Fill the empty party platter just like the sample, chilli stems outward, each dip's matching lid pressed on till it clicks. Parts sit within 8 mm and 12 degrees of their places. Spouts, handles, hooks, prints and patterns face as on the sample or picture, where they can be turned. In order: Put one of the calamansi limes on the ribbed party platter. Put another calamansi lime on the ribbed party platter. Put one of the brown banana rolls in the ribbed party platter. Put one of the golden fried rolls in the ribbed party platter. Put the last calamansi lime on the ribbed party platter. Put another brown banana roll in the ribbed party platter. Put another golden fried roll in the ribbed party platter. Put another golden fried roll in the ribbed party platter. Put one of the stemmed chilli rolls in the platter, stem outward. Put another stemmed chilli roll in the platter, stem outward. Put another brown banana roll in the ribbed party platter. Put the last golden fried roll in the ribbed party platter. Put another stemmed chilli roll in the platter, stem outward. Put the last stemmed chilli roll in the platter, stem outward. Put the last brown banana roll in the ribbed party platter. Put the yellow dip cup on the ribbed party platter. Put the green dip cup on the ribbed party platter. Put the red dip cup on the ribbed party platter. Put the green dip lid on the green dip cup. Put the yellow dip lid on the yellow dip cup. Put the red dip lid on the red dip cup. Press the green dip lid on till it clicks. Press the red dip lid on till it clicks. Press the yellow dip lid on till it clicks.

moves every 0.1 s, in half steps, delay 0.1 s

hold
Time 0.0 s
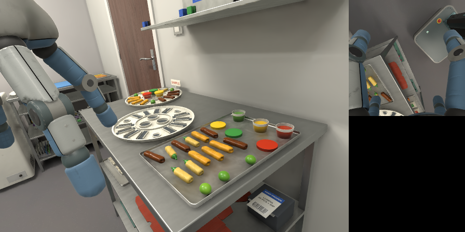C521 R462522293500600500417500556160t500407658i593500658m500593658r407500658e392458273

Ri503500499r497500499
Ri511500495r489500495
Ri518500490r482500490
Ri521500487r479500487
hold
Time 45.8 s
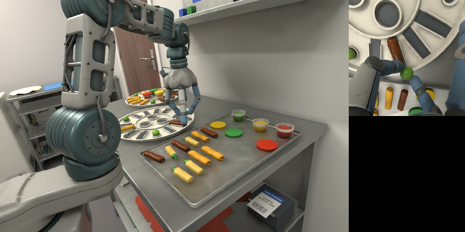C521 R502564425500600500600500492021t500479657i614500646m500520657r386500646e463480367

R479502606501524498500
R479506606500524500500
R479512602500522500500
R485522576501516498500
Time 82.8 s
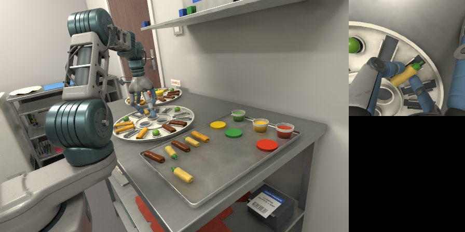C521 R458573466500600500591500542018t500482657i620500641m500519657r383500645e447488397

R502480494t500497500
R505462482t500497500i501500499m500501500r499500499
R515458450500498500500t500498500i502500498m500501500r496500496
R527468417498494499500i503500497r494500495e518468420
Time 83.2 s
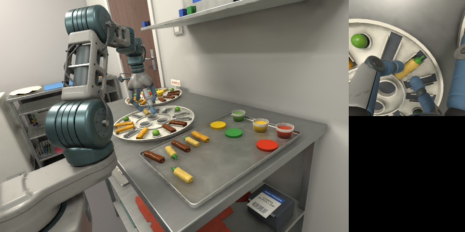C521 R460567461500600500590500543024t500479657i621500641m500522657r383500644e447485391

R532480399500494500500t500499500r494500495
R534492393500494500500
R531498393497494501500i501500499r498500498
R533500394497494501500
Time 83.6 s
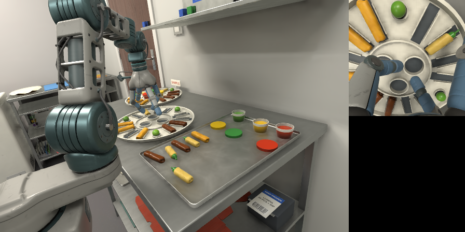C521 R466565439501600501588499547025t500478657i623500639m500522657r377500639e451478371

R534500393499494502500
R532500391499494502500
R533498394
R533498394497496501500
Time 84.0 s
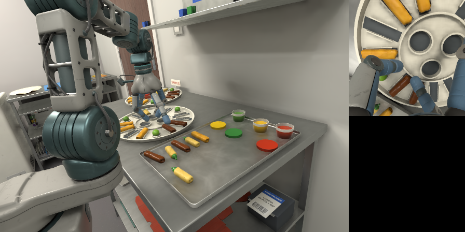C521 R473565419500600501586500550025t500478657i624500639m500522657r376500638e452475356

R534500393498494499500
R534500393498494499500
R533500394497494501500
R533500394499494502500
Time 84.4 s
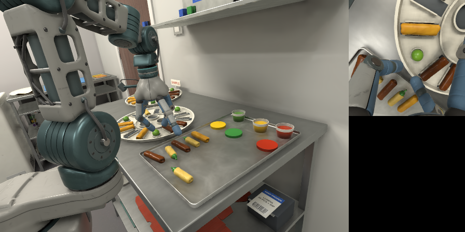C521 R481565393500600500584500554025t500478657i624500639m500522657r376500638e449474333

R533500394500494500500
R534498393498494499500
R533500394497496501500
R533502394497496501500
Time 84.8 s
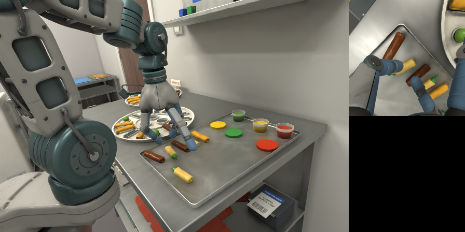C521 R488565371500600501582500558025t500478657i624500639m500522657r376500638e444475318

R533506394498494499500
R531512400498494499500e484500460
R524522425
R515528452500498500500
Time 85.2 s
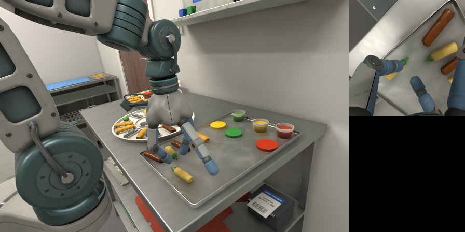C521 R493567352500600500579500561025t500478657i624500639m500522657r376500638e440475312

R506520480
R502506494
hold
hold
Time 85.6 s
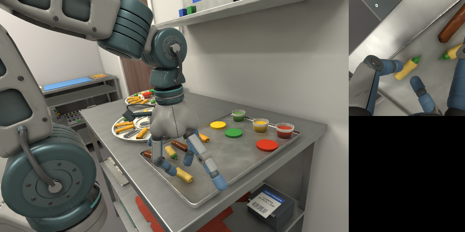C521 R495570347500600501579500561025t500478657i624500639m500522657r376500638e440475310

hold
hold
R499508502502500501500
R499516502502500504500
R499520502504500505500
